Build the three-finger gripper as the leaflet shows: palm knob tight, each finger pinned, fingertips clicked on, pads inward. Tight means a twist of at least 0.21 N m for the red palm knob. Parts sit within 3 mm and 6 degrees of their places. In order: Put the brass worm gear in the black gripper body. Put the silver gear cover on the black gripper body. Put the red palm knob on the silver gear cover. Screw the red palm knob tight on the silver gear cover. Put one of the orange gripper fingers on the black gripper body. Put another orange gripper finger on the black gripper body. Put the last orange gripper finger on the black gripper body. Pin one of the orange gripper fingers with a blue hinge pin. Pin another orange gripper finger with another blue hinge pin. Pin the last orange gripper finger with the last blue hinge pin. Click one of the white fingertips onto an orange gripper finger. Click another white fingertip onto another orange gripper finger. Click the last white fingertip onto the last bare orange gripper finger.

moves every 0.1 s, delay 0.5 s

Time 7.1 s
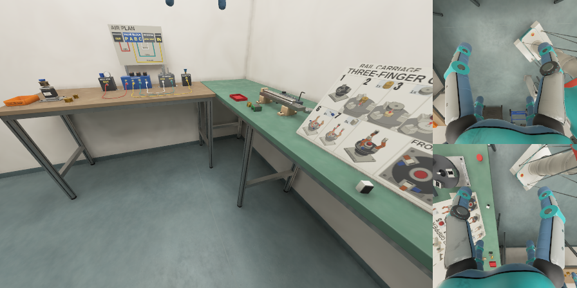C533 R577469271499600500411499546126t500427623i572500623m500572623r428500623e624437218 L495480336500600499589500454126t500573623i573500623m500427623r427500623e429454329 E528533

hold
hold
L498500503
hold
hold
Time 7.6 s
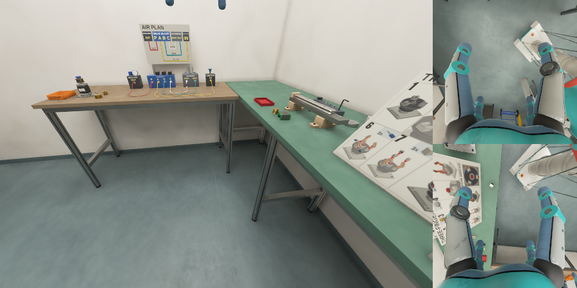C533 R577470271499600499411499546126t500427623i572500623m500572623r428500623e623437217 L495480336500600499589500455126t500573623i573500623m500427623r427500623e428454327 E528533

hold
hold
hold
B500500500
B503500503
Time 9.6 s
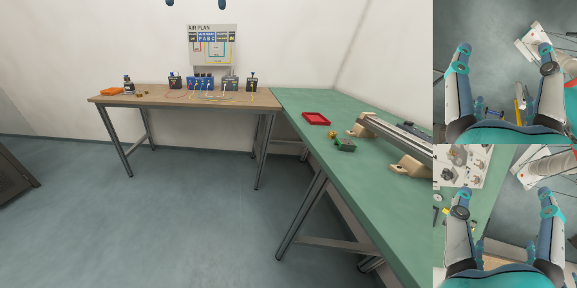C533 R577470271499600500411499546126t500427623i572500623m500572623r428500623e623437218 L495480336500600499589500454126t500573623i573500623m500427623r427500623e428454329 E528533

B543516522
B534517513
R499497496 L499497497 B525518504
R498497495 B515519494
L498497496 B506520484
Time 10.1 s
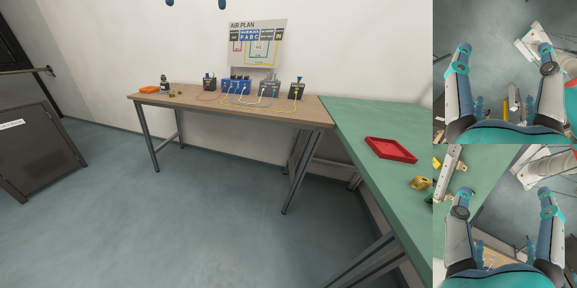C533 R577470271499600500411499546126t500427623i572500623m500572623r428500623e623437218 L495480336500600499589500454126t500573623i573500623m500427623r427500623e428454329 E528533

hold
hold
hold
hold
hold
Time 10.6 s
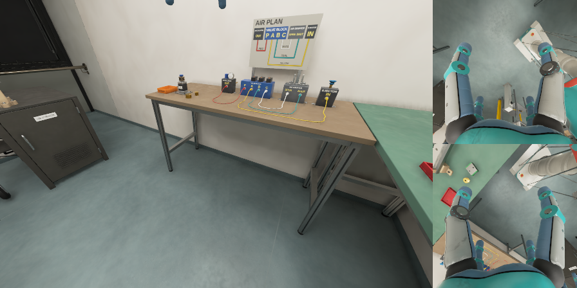C533 R577470270499600500411499546126t500427623i572500623m500572623r428500623e623437217 L495480335500600499589500454126t500573623i573500623m500427623r427500623e428454328 E528533

hold
hold
hold
hold
R500499499 B500500500 E498500
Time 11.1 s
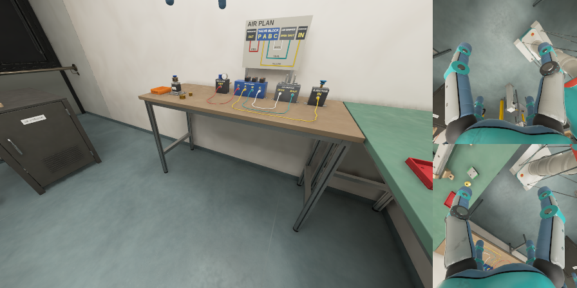C533 R577469271499600500411499546126t500427623i572500623m500572623r428500623e624437218 L495479336500600499589500454126t500573623i573500623m500427623r427500623e429454329 E528533

E484500
E457500
R499498499 E424500
E392500
E369500
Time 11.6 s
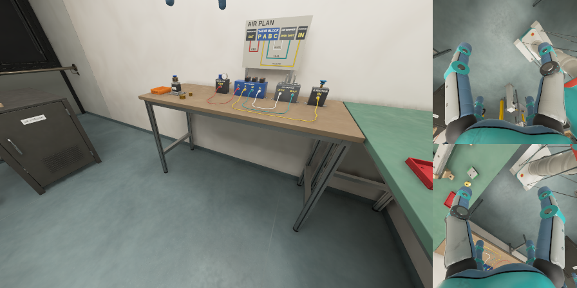C533 R577470271499600500411499546126t500427623i572500623m500572623r428500623e624437218 L495480336500600499589500454126t500573623i573500623m500427623r427500623e429454329 E528533

E356500
E356500
E368500
E391500
E424500
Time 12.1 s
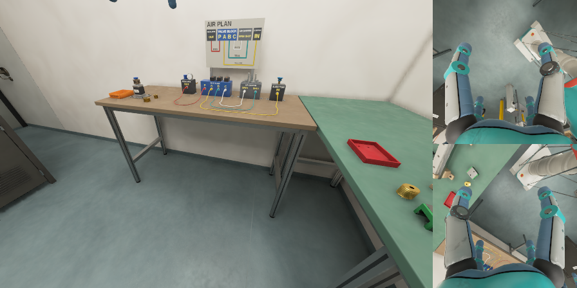C533 R563470289499600500402499521126t500427623i572500623m500572623r428500623e622437251 L466480330500600499598500479126t500573623i573500623m500427623r427500623e404454306 E513533

hold
hold
hold
hold
hold
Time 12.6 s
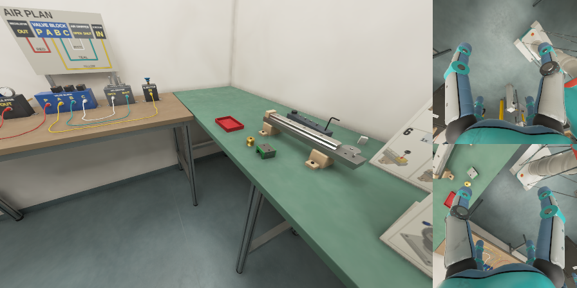C533 R506470315499600499413499450126t500427623i572500623m500572623r428500623e575437326 L407480281501600500587500550126t500573623i573500623m500427623r427500623e377454222 E471533

hold
hold
R502511508500503500500t500507500i493500500m500493500r507500500e508499499 L493499485t500492500i492500500m500508500r508500500e495493482
R504524517500506500500t500512500i488500500m500488500r512500500e515498499 L485499470t500488500i488500500m500512500r512500500e492485462
R505531521500507500500t500511500i489500500m500489500r511500500e516502500 L480498459t500489500i489500500m500511500r511500500e493480448
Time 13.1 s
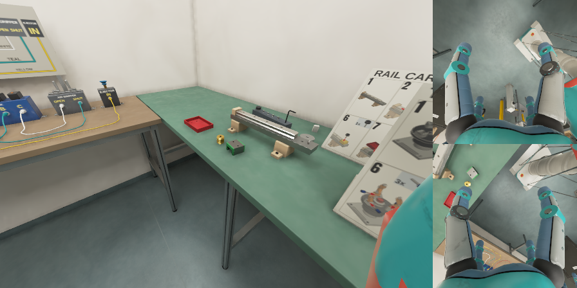C533 R493470315500600499421499438126t500427623i572500623m500572623r428500623e560437336 L400480267501600500578500562126t500573623i573500623m500427623r427500623e379454204 E462533

R505534522500507500500t500509499i490500499m500490499r510500499e513509503 L479497455t500491499i489500499m500511499r511500499e497478444
R506536524500508500500t500506500i490500500m500490500r510500500 L481498459500500500500t500494500i489500500m500511500r511500500e501482449
R506536526501509500500t500505500i489500500m500489500r511500500 L484498468t500495500i489500500m500511500r511500500e502492462
R505537526501508500500t500505500i488500500m500488500r512500500 L491498482t500495500i488500500m500512500r512500500
R505537526500508500500t500506500i489500500m500489500r511500500 L497498494t500494500i488500500m500512500r512500500
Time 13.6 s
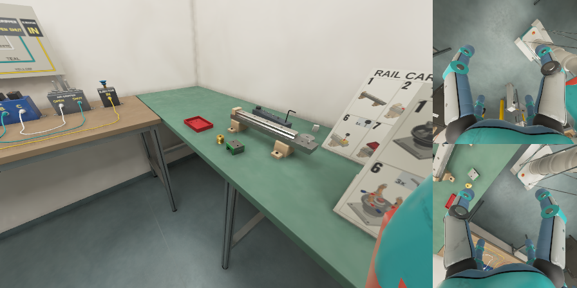C533 R494475319500600499419499442119t500434624i566500624m500566624r434500624e564437335 L397480261500600500578500562118t500566624i566500624m500434624r434500624e377451196 E462533

R505537526500508500500t500508500i489500500m500489500r511500500 Lt500492500i490500500m500510500r510500500
R505537525501508500500t500508500i488500500m500488500r512500500 Lt500491500i495500500m500505500r505500500
R505536524501508500500t500509500i488500500m500488500r512500500 L501498499t500491500i497500500m500503500r503500500
R505536525500509500500t500508500i488500500m500488500r512500500 Lt500492500
R505536525500509500500t500511500i494500500m500494500r506500500 Li487500498m500513498r513500498
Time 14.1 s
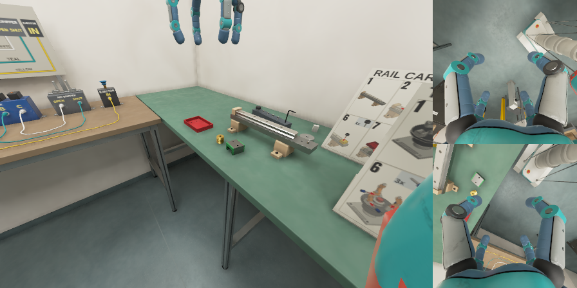C533 R496495333500600499411500454092t500445623i550500623m500550623r450500623e569444338 L388480243500600500578500562092t500555623i550500623m500450623r450500623e377444174 E462533

R505537525501508500500t500512500i494500500m500494500r506500500 Li499500500m500501500r501500500
R505536525501508500500t500512500
R505536525501508500500t500503499i492500498m500492498r508500498
R505536525501508500500t500512496i479500492m500479492r521500492
R505536525501508501500t500504499i495500498m500495498r505500498
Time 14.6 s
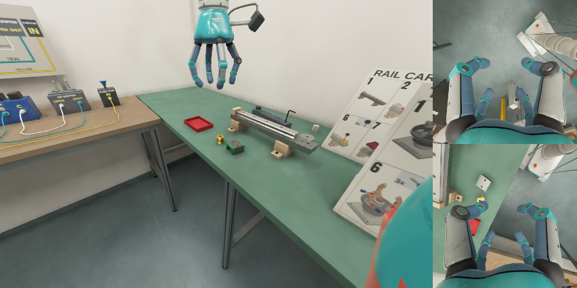C533 R498514345500600499406500467066t500456623i536500624m500536624r464500624e570454340 L388480243500600500578500562072t500544623i541500623m500459623r459500623e377444174 E462533

R505536525500508501500t500512497i488500496m500488496r512500496e491518501
R505536525500508500500t500497502i511500504m500511504r489500504
R505534524501508500500
R505532522501508500500
R504526519501506500500t500498501
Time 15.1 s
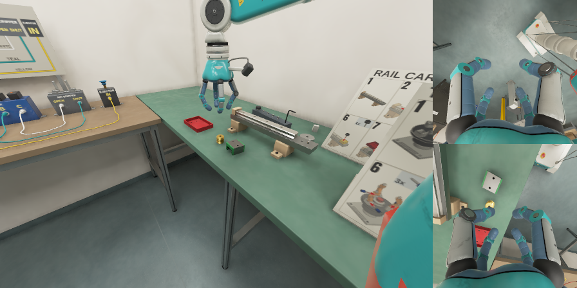C533 R500537361501600500401501484039t500470622i523500622m500523622r477500622e568465341 L388480243500600500578500562066t500540623i539500623m500461623r461500623e377444174 E462533

R503519514501505500500
R501510508
hold
R501498499
hold
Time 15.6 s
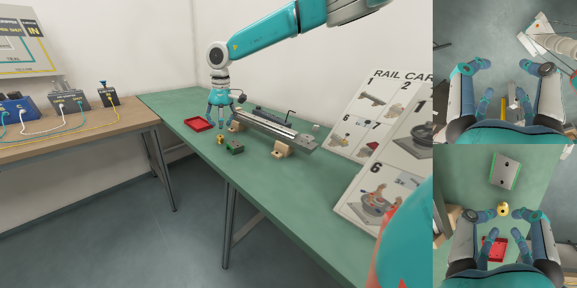C533 R503557375500600500400500499039t500473623i525500623m500525623r475500623e562477341 L388480243500600500578500562066t500540623i539500623m500461623r461500623e377444173 E462533

hold
hold
R500497499 L501497499
R500496499
hold
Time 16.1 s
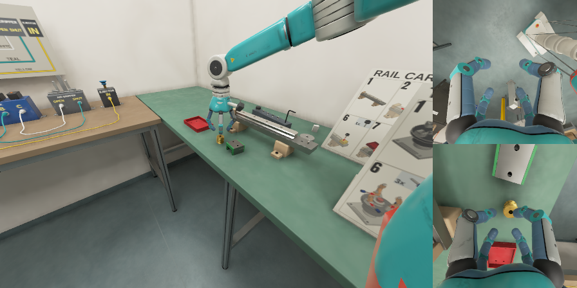C533 R503563379500600500400500504041t500472623i527500623m500527623r473500623e558481341 L388480243500600500578500562066t500540623i539500623m500461623r461500623e377444173 E462533

hold
R501498499 L501498499
hold
R500501497500495500500
R498506493499484500500
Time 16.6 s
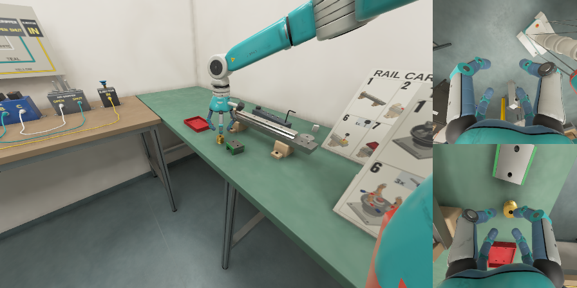C533 R503563379500600500400500504041t500472623i527500623m500527623r473500623e559481341 L388479243500600500578500562066t500540623i539500623m500461623r461500623e377444173 E462533

R498510491499479500500
R498511492500484500500
R499512495500492500500
R500512498500497500500
R501510499
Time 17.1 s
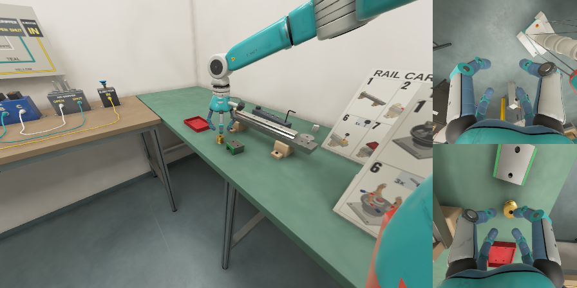C533 R503563378500600500400500501041t500472623i527500623m500527623r473500623e559481341 L388479243500600500578500562066t500540623i539500623m500461623r461500623e377444173 E462533

hold
hold
hold
R499499500t500505500i495500500m500495500r505500500
hold
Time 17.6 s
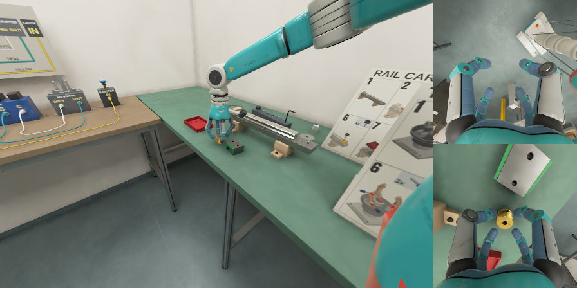C533 R502569375500600500402500478041t500472623i527500623m500527623r473500623e557485340 L388479243500600500578500562066t500540623i539500623m500461623r461500623e377444173 E462533

Rt500505500i495500500m500495500r505500500
Rt500505500i495500500m500495500r505500500
Rt500505500i495500500m500495500r505500500
Rt500501500i495500500m500495500r505500500
Ri499500500m500497500r505500500
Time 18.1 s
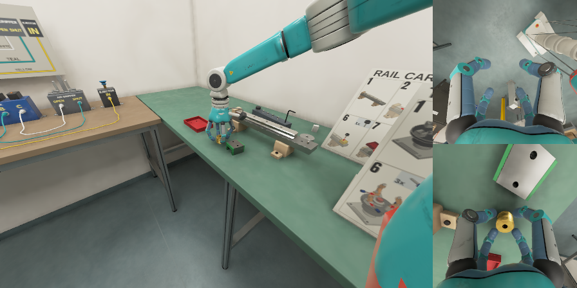C533 R502572375500600500402500478040t500473623i527500623m500527623r473500623e557486340 L388479243500600500578500562066t500540623i539500623m500461623r461500623e377444174 E462533

R500497500t500501499i498500499m500498499r501500499
R500489499t500509496i489500495m500490495r510500495
R500479499t500515493i480500490m500481490r518500490
R500470500t500514494m500482491r517500491
R501465499t500514494i480500490m500481491r517500491
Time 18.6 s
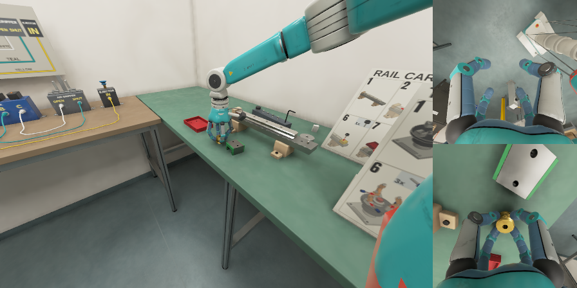C533 R502572375500600500402500478027t500480624i521500624m500520624r480500623e557486340 L388479243500600500578500562066t500540623i539500623m500461623r461500623e377444173 E462533

R501457499t500515493i478500488m500479489r519500490
R501450499t500516492i476500487m500477487r521500488
R500446500t500517491i475500486m500476486r522500487
R500445499m500476487
R500445499
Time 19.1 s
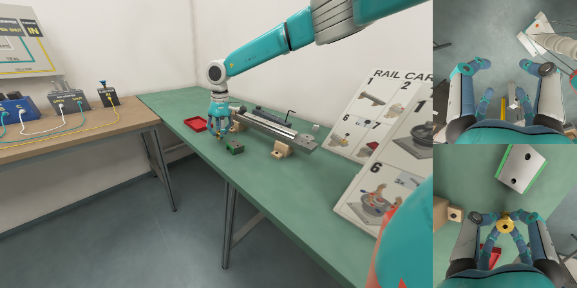C533 R502565375500600500403500478024t500481623i519500623m500519623r483500622e559482341 L388479243500600500578500562066t500540623i539500623m500461623r461500623e377444173 E462533

R500445500
R500445500
R501446499
R501446499
R500447499
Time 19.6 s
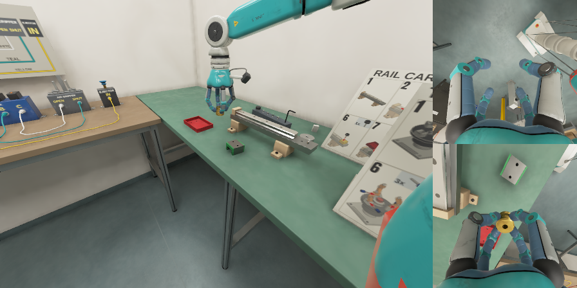C533 R502539375500600500403500478024t500481623i519500623m500518623r483500622e564468342 L388479243500600500578500562066t500540623i539500623m500461623r461500623e377444173 E462533

R500453499
R500463499
R501478500
hold
hold
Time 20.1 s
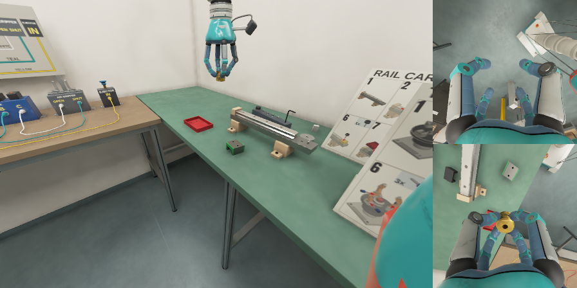C533 R502511375500600500403500477024t500481623i519500623m500518623r483500622e566455341 L388479243500600500578500562066t500540623i539500623m500461623r461500623e377444173 E462533

hold
hold
hold
B500500497
B500500492
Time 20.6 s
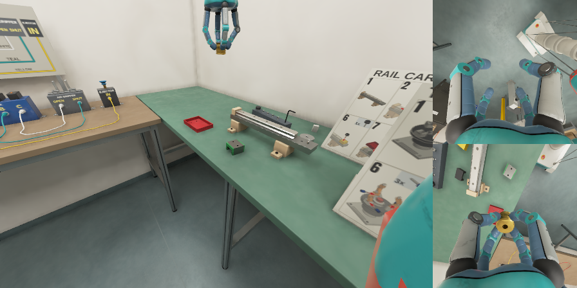C533 R502496375500600500403500477024t500481623i519500623m500518623r483500622e565449339 L388479243500600500578500562066t500540623i539500623m500461623r461500623e377444173 E462533

B500500485
B500500479
R502498498500501501500 B500499474
R502498499i475499485m501477486r522499488 B500498469
Ri475499485m501477486r522499488 B500497463
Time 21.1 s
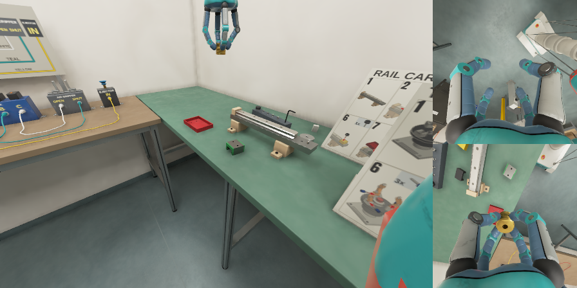C533 R502496375500600500403500477024t500481623i519500623m500518623r483500622e565449339 L388479243500600500578500562066t500540623i539500623m500461623r461500623e377444173 E462533

Ri475499485m501477486r522499488 B500496458
Ri475499486m501477487r522499488 L500498501 B500494453
R501498500 B500493449
Ri475499486m501477487r522499488 L501498500 B500491445
Ri475499485m501477487r522499488 B501489440
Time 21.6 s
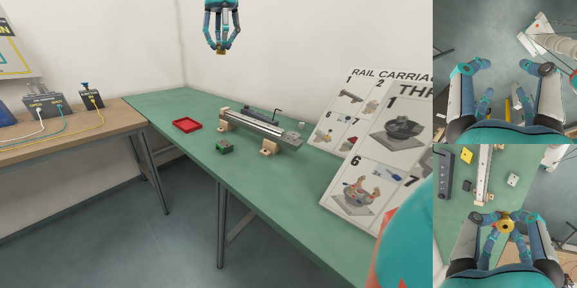C533 R502496375500600500402500478024t500481623i519500623m500518623r483500622e565449340 L388479243500600500578500562066t500540623i539500623m500461623r461500623e377444174 E462533

Ri475499485m501477487r522499488 B501487436
R501498500i475499485m501477487r522499488 B501485434
Ri475499486m501477487r522499488 L500499500 B502483430
Ri475499486m501477487r522499488 B503481425
Ri475499486m502477487r522499488 B503478424
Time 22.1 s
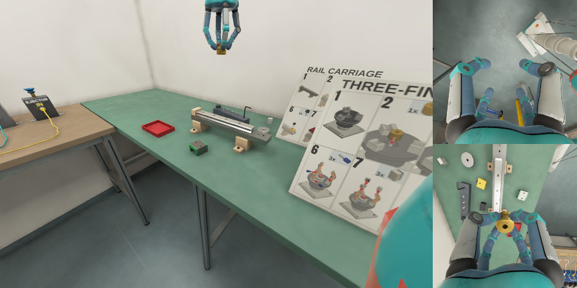C533 R502496376500600500402500478023t500481623i519500623m500518623r483500622e565449339 L388479243500600500578500562066t500540623i539500623m500461623r461500623e377444174 E462533

Ri475499485m502477487r522499488 B504476425
Ri475499485m502477487r522499488 B504473425
R501498500i475499485m502477487r522499488 L501498500 B504471429
Ri475499485m502477487r522499488 B504468431
Ri475499485m502477487r522499488 B504465428
